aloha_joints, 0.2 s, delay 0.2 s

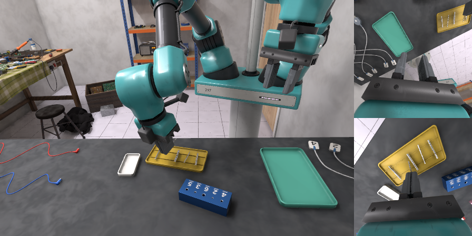R joints -15 59 72 -9 63 31, 709 -71 62, -21 14 -97, 17 98 11, 1. L joints -16 28 106 -22 44 15, 611 168 230, 14 -11 -98, -27 -96 7, 30. Camera 1089 188 412, -75 -43 -50, -47 88 -7
[-0.272, 0.483, 1.855, -0.387, 0.760, 0.258, 0.32, -0.254, 1.037, 1.263, -0.155, 1.102, 0.542, 0.01]

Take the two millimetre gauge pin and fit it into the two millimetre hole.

[-0.272, 0.539, 1.800, -0.310, 0.630, 0.011, 0.32, -0.238, 1.126, 1.008, 0.064, 1.369, 0.636, 0.00]
